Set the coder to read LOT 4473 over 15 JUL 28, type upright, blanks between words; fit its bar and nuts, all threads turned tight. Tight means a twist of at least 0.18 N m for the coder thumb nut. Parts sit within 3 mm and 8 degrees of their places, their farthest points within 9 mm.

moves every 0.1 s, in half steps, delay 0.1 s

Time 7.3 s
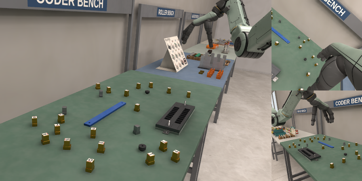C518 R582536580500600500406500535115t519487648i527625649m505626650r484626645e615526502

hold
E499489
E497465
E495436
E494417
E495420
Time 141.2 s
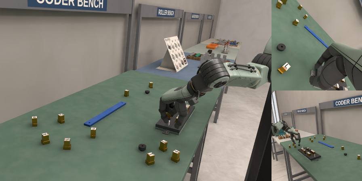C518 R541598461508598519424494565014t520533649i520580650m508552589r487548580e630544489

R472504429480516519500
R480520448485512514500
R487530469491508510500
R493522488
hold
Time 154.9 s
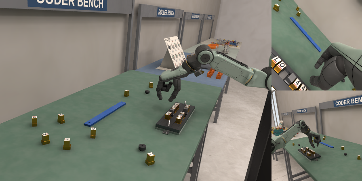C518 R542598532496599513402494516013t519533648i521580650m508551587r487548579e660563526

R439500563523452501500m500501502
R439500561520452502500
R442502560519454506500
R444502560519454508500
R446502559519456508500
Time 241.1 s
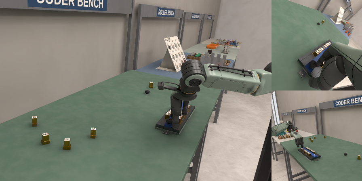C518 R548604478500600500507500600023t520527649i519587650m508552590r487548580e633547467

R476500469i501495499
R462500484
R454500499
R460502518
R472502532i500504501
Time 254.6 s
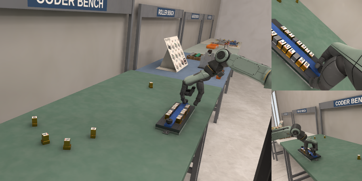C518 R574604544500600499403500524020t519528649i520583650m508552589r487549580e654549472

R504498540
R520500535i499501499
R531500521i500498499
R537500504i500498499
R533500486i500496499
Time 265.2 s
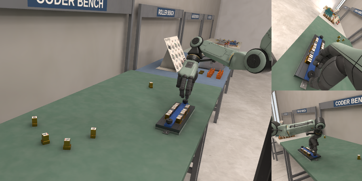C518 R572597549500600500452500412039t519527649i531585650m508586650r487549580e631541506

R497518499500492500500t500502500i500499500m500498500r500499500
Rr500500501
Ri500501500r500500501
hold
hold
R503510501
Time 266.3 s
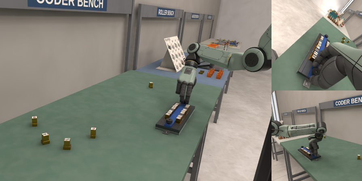C518 R572604548499600500457500410024t520535649i531579650m508578650r487548580e630540508

Rt500504499i500499500m500498499r500500499
R500500500500504500500t501508497i499498499m500496498r500500496
R500500500500528500500t500504498i500500499m500497498
R500498500500554500500t500504499i500498500m500495499r500500496
R502498499500564500500t500506499i500497500m500495499r500500497
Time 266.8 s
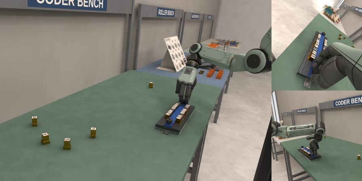C518 R572604549500600500444500417019t520538648i530576649m508577650r487548577e631541506

R502498499500566500500t501510498i499496499m500493498r500500497
R502500499500566500500t501511497i499495498r500500497
R502500499503566501500t502511497m499492497r500501497
R502500499503566501500r500501497
R502498499500566500500r500501497
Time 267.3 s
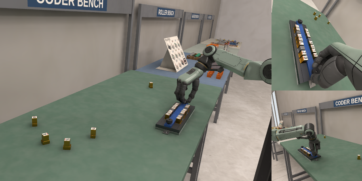C518 R572604548500600500404500473017t520539648i531575649m508576650r487549571e645548488

R502500499500566500500t501509498r500501497
R500500500503566501500
R502498499503564501500
R502500499502560499500t500508498i499496499m500494498r500502499
R500500500502556499500t499506498m500495498
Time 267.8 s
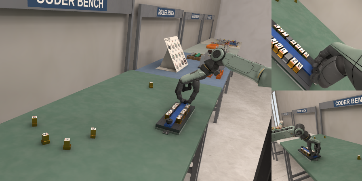C518 R572604548500600500404500528017t520539648i531576649m507576650r487550568e652549475

R500500500502554499500
R502500499502552499500t499505498
R503500501502550499500
R503500501500550500500t499507498
R503500501500550500500t499509498i499495499m500494498
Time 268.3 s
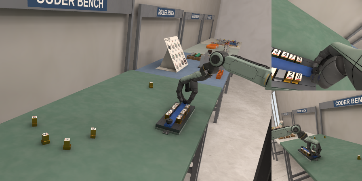C518 R572604548500600500430500571018t520539648i530576649m508576650r487552567e657549469

R503500501502550499500t500510498i499494499m500493498
R503500501501550497500
R503500501499554498500t499509498m500494498
R503500501499558498500t499505498i499497499m500496498
R503500501501560497500t498504499i500498499m500497499
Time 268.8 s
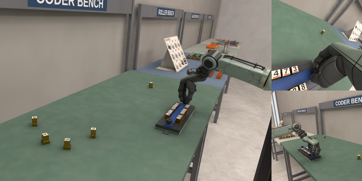C518 R572604548499600500473500596017t520539649i531575650m508575650r487552567e656549471

R503500501501564497500t498502499m500498499r500499502
R502500499499566498500r500498503
R502500499498566496500r500498503
R503500501498566496500t500505499r500499502
R503500501499566498500t500507498i499497499m500497499
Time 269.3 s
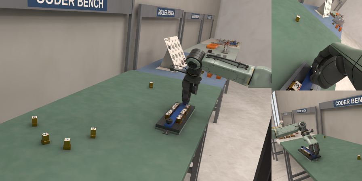C518 R571604548500600500533500594019t519537649i531575649m508575650r487550570e644549477

R500500500499566498500t501509498i499496499r500501499
R500500500497564499500t502508498i499497499r500501498
R501500502497544499500t501503500i500499500m500499500r500500499
R501500502500518500500t500499500i500501500m500501500r500499501
R500498500500504500500
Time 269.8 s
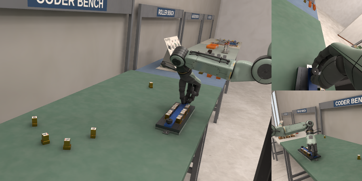C518 R572604548500600500576500565019t517536649i531575649m508574650r487551570e628545485

Rt502499500m500501500
Ri500501500m500502500
Rt501498500i500502500m500503500
Rt501495500i500505500m500506500r500500502
R500500500r500499505
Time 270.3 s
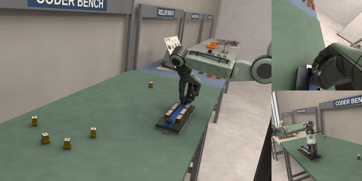C518 R572604548500600500576500565025t518534649i531577649m508577650r487550571e627545486

Rt501498500r500499506
Rr500499506
hold
hold
R500500500500476500500r500500501
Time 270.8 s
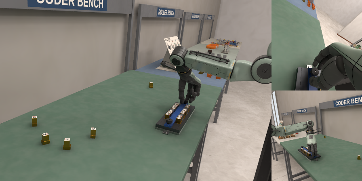C518 R572604548500600500576500565032t519530649i531581649m508582650r487548579e627545486

R502500499500444500500
R504500498500428500500
R504498498501424502500
R502500499501424502500
R502500499501424502500
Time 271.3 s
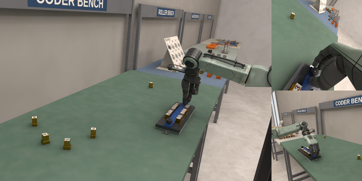C518 R572604548501600499529501596032t519530649i531581649m508582650r487548579e641548479

R502500499501428502500
R502500499501434502500
R502500499501438502500
R500498500501442502500
R501500502501448502500
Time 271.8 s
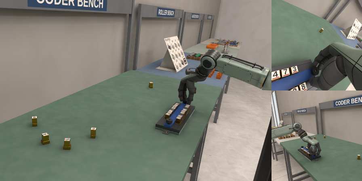C518 R572604548501600499466501594032t519531649i531581649m508582650r487548579e655549471

R501500502501450502500
R502500499501450502500
R500498500501450502500
R501500502500450500500
R501500502500450500500
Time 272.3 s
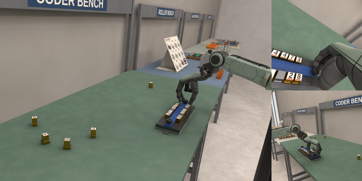C518 R572604548500600500426500567032t519531649i531581649m508582650r487548579e657549469

R501500502500450500500
R502502499500448500500
R500500500500444500500
R501500502500440500500
R501500502500436500500
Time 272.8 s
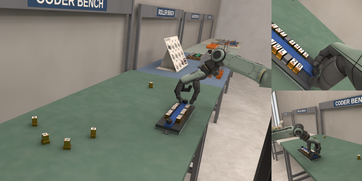C518 R572604548500600501402500522032t519531649i531581649m508582650r487548579e653549474

R501500502497428499500
R501500502499424498500
R501500502499424498500
R501500502499422498500
R501498502499422498500
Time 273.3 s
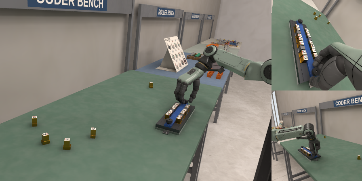C518 R572604548499600501411500454032t519531649i531581649m508582650r487548579e643547491

R500500500499424498500
R498500501499424498500
R498500501499440498500
R500500500498472496500
hold
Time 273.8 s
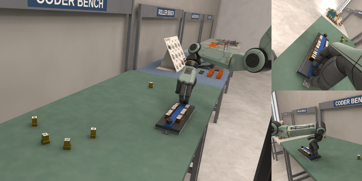C518 R572604549499600500456500410032t519531649i531581649m508582650r487548579e630540507

hold
R501500497500500500500
hold
hold
Rt500504500i500498501m500497500
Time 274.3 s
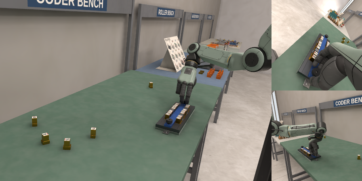C518 R572604548499600500457500410032t519531649i531581649m508582650r487548579e630540508

Rt500506500i500497501m500495500
Ri500496500
Rt500501500i500498500m501500500
Rt501505499i499496499m500498499r500500499
Rt501510497i499495498m500496498r500500496
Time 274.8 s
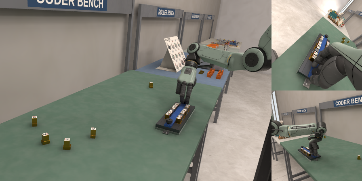C518 R572604548500600500457500410022t519536649i531577650m508578650r487548579e629540508

Rt501508498i499496499
Rm500496499r500500496
R500498500t501508498i500497500m500495499r500500497
Rt501510497i500496499m500494498r500500497
R500498500500516500500t501511497i500495499r500501497
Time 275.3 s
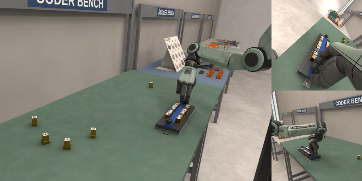C518 R572604549500600500457500410019t519538648i530575650m508577650r487549574e629540508

R502500499500542500500t501511497m499494498r500501497
R502498499500560500500r500501497
R501498497502566499500t502509498i499497499r500501497
R497500499503566501500t503509498
R499500503501566502500t503506499i499499500r500501498
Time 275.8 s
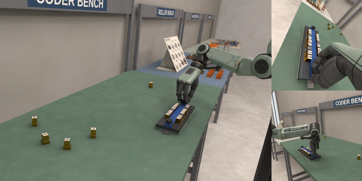C518 R573604548501600500421501439017t518539648i531572649m508577650r487550569e637544499

R501500502501566502500i499500500m500494498r500502499
R500502500500566500500t503505499
R500500500502566499500t504505499i499498499m500495498
R500500500503566501500
R500502504503566501500
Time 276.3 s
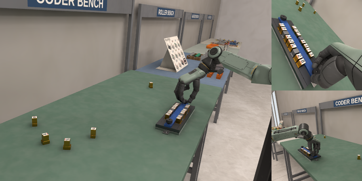C518 R572604547500600500400500497018t519539648i531574649m508578650r487552568e647549483

R502502504500562500500t501505499
R503502501500560500500
R502502499502556499500t501506498i499497499m500494498
R500502500502552499500
R501502502502550499500t504506498
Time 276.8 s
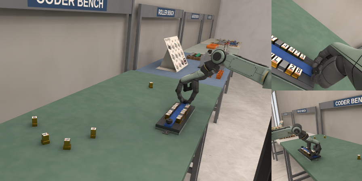C518 R572604547500600500414500552017t517539648i531574649m508577650r487552568e655549471

R503502503502550499500t505508498i499497499
R503502501500550500500t506509498i499495499
R502500499500550500500t506511497i499493498m500494498
R499500498499550498500t506507499i499495499m500497499
R499502498499554498500t504507498i498494498m500497499
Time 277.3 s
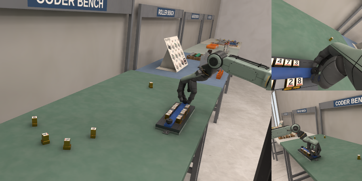C518 R572604548500600500447500585017t519539648i532575650m508575649r487552568e658549469

R500502500500556500500t503505499i498495499
R503502501500558500500i498497499
R505502502499562498500t504506499i499497499
R504502500499566498500t504508498i499496499m500495498
R503502501499568498500t503509498
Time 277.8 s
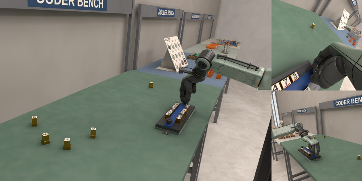C518 R571604548499600500500500600017t519538648i531574649m508576649r487552568e652549473

R503502501499568498500
R504500500498568496500t504508498
R504502500497568497500t506508498m499496499
R501502502497566499500t506508498m499498499
R499500503497560499500t505506499i499497499m500499500
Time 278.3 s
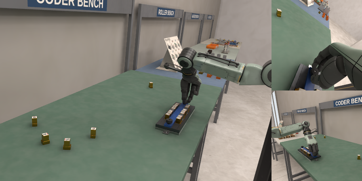C518 R572604548500600500560500580018t517537648i531574650m508574649r487552568e636547481

R501500502497536499500t500502500i500499500m501501500
R502500499497512499500t498500500i500501500
Rt499500500i500502500m500501500
Rt499499500i500502500m500501500
Ri500502500m500502500
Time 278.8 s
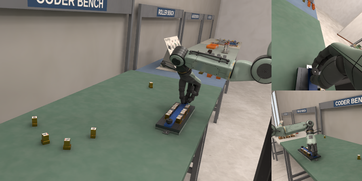C518 R572604548500600500576500565021t518535649i531576650m508575649r487552568e627545486

R500502500500500500500t499497499i500504500m500504500
Rt500495499i500506500m500505500r500498504
Rt501496500i500504500m500504501r500499506
Rr500499506
Rr500499506
